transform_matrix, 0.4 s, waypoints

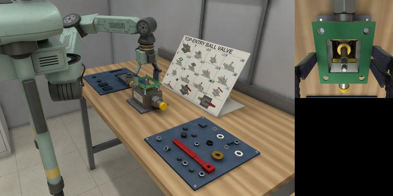R 586 16 113, 0 1 -100, 100 0 0, 95. Base. Camera 73 -834 534, 46 76 -46, 85 -52 0
matrix: 0.000 1.000 0.001 0.586 1.000 0.000 0.010 0.016 0.010 0.001 -1.000 0.113; gripper: 0.095
base: 0.000 0.000 0.000

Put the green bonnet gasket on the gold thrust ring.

matrix: 0.000 1.000 0.003 0.586 1.000 0.000 0.010 0.015 0.010 0.003 -1.000 0.111; gripper: 0.093
